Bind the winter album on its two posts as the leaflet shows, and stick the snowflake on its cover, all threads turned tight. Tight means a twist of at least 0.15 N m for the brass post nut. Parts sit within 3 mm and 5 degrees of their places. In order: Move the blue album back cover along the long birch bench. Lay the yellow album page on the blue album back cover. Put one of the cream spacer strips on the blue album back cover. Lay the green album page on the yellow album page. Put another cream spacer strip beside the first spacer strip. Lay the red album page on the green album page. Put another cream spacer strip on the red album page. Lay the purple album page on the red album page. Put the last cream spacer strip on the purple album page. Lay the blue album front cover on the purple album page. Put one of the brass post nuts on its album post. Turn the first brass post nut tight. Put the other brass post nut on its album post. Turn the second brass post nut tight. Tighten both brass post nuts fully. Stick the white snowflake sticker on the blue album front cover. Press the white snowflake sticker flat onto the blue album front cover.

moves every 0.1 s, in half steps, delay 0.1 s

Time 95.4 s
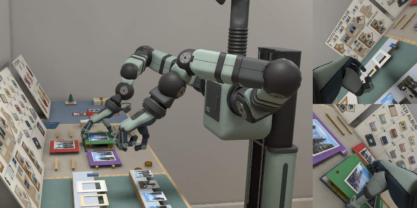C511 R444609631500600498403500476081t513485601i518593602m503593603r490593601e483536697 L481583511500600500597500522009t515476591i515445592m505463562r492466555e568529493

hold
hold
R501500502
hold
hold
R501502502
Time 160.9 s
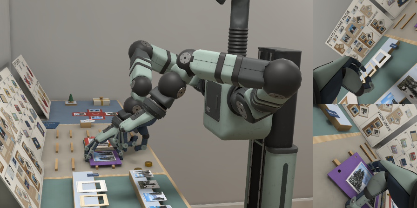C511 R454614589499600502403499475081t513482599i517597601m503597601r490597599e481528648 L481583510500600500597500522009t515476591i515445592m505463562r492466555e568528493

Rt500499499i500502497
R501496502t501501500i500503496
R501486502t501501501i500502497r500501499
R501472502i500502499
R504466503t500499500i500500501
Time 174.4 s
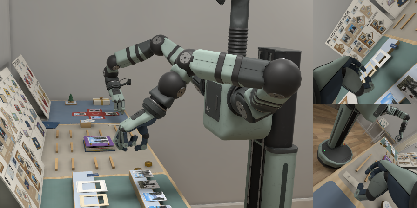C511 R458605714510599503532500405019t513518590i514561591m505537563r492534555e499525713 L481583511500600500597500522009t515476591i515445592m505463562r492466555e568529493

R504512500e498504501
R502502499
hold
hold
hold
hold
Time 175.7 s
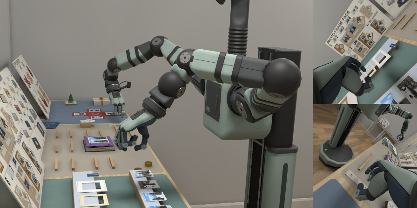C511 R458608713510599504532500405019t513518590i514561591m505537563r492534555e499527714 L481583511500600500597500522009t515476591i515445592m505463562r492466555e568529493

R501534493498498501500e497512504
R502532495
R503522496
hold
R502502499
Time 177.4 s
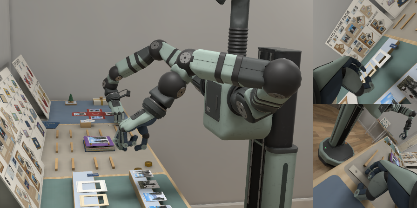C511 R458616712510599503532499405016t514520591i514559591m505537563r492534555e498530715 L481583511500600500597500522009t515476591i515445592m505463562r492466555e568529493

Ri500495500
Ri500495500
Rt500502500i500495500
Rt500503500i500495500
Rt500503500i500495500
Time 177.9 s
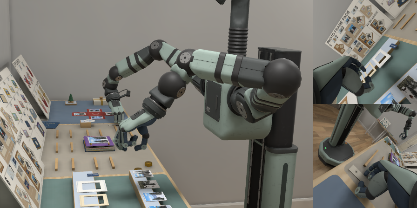C511 R458616712510599503532500405009t514523590i515553591m505537563r492534555e498530715 L481583511500600500597500522009t515476591i515445592m505463562r492466555e568529493

Rt500500499i500499500
Rt500502499i500498499m500500497r500501498
Rr500500497
R503500501t500504499i500497499
Rt500503499i501496499m500500497r500500498
Rr500500498
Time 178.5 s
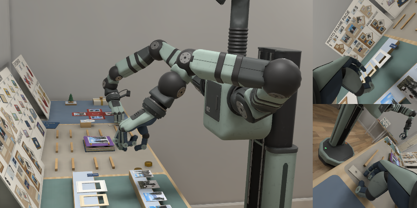C511 R458616712510599503532500405008t514524590i515552592m506537560r492534553e498530715 L481583511500600500597500522009t515476591i515445592m505463562r492466555e568529493

Rm500500497
R502502499
Rm500500498r500501499
hold
R502500499
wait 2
R502494499
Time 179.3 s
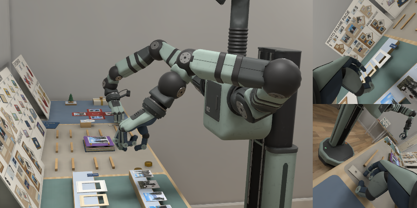C511 R458616712510599503532500405008t515524591i515552592m506537556r492535550e498530715 L481583511500600500597500522009t515476591i515445592m505463562r492466555e568529493

R503490501
R503486501
R502482499
R502478499
R502476499
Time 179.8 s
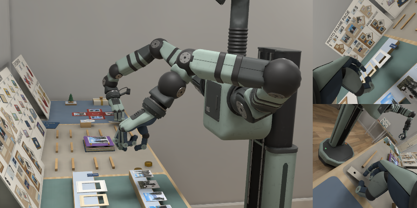C511 R458613712510599503532500405008t515524591i515552592m506537556r492535550e499528714 L481583511500600500597500522009t515476591i515445592m505463562r492466555e568529493

R504476498
R502476499e506480495
R502476499
R503478501
R502488499
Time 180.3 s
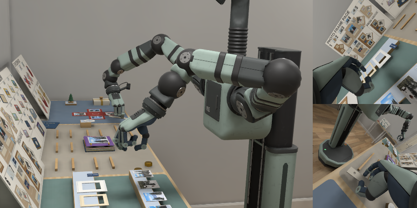C511 R458607712510599503532500405008t515524591i515552592m506537556r492535550e501523713 L481583511500600500597500522009t515476591i515445592m505463562r492466555e568529493

hold
hold
hold
R504486498
R502476490
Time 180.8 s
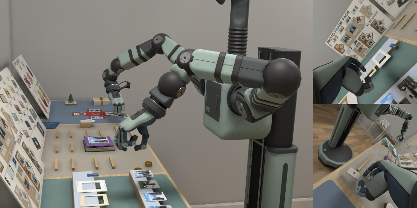C511 R458606712510599503532500405007t515524590i515551592m506537556r492535550e501522713 L481583511500600500597500522009t515476591i515445592m505463562r492466555e568529493

R496476464501502497500
R490486438502502495500t500503499i500498499r500500499
R486494416502502495500t500502500i500498500
R487498422502502495500t500501501i500499501m500500507r500499506
R495498456t500503501i500497501r500499506
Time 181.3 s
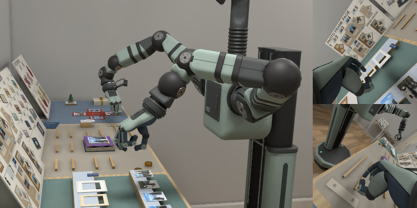C511 R455602697514599504531500405002t515528590i516547591m506536557r492534551e500520710 L481583511500600500597500522009t515476591i515445592m505463562r492466555e568529493

Rt500504501i500496501
R503498501t500505500i500496500
R503498501500500500500t500501500i500501500
R501490502t500496500i499508500
R503478505t500491500i499511500
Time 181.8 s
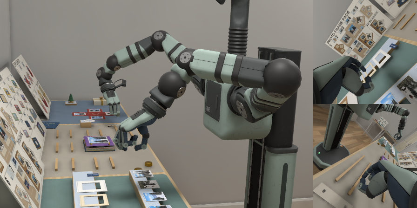C511 R455602695515599505531500405000t515531590i516547592m506537562r492534555e499520709 L481583511500600500597500522009t515476591i515445592m505463562r492466555e568529493

R503478530499498503500t499489501i498512500
R503486558498494505500t499489501i499511500
R501508568499494507500i499507500
R501532562498494505500t500497500
R503542539499496503500t500499499
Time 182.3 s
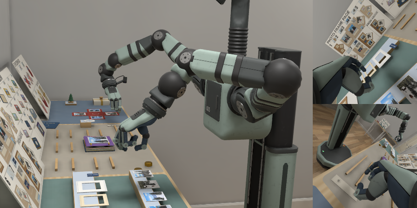C511 R455602708510599504534500406019t514518591i514561592m506537562r492534555e499521710 L481583511500600500597500522009t515476591i515445592m505463562r492466555e568529493

R501538517
R501522502
hold
R504500498
hold
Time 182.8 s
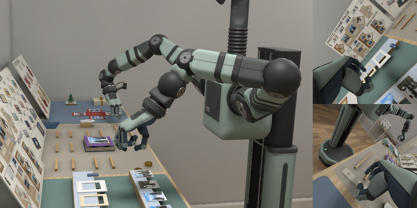C511 R455607710510599504535500406019t514518590i514561592m506537562r492534555e498524711 L481583511500600500597500522009t515476591i515445592m505463562r492466555e568529493

hold
R503506501
R503518501
R502528499
R502530499
R502528499
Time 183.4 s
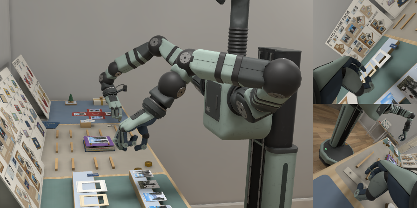C511 R455612710510599504535500406019t514518590i514561592m506537562r492534555e497527711 L481583511500600500597500522009t515476591i515445592m505463562r492466555e568529493

R503524501
R503514501
R502504499498500501500
hold
hold
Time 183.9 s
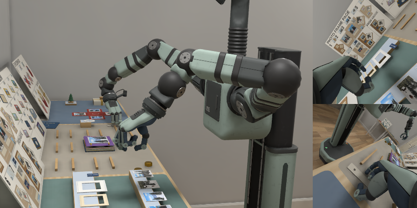C511 R455616710510599503535500406019t514518590i514561592m506537562r492534555e496529712 L481583511500600500597500522009t515476591i515445592m505463562r492466555e568529493

hold
R502500499
hold
R503502501
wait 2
Rt500502500i500498500
Rt501505500i501495500
hold
Ri500496500
Ri500496501
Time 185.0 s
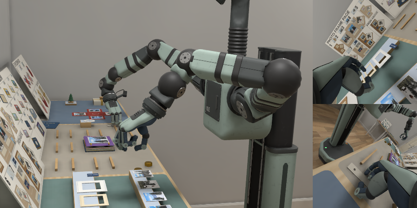C511 R455616710510599503535500406013t514522590i515556591m506537562r492534555e496529712 L481583511500600500597500522009t515476591i515445592m505463562r492466555e568529493

Ri500496501
Rt500502500i500496500
Rt500503500i501495500
Rt500504500i501495500
Rt499500500i500499500
Rt500502499i500497499m500500498r500500498
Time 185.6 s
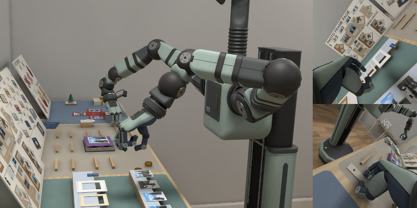C511 R455616710510599503535500406009t515523591i515552592m506537562r492534555e496529712 L481583511500600500597500522009t515476591i515445592m505463562r492466555e568529493

Rm500500497
Rt500504499r500500497
Rm500500497
hold
Ri501496499m500500497r500500498
R502500499
hold
Ri500496498m500500499r500501499
